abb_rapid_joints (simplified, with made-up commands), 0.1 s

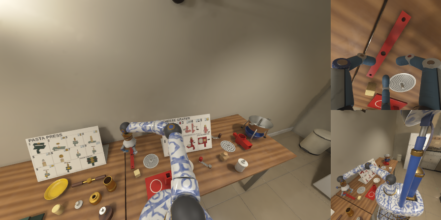R joints -148 -82 -105 81 -80 76 152, 606 65 62, 1 0 -100, -25 -97 -1, 49, tips 0 -32 133, 28 16 133, -28 17 133. Torso joints 580. Base. Camera 16 106 822, 71 -42 -57, -51 -86 0
MoveAbsJ [-148.3,-81.7,-104.6,81.5,-79.6,76.4,152.0], v10, fine, tool0;
g_MoveTo 49.2;
Set_thumb [0.0,-32.5,132.7];
Set_index [28.1,16.4,133.0];
Set_middle [-28.4,16.5,132.7];
Set_torso [579.9];
Set_base [0.0,0.0,0.0];

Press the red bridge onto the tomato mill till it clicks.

g_MoveTo 49.5;
Set_thumb [0.0,-32.6,132.3];
Set_index [28.1,16.5,132.9];
Set_middle [-28.5,16.6,132.6];
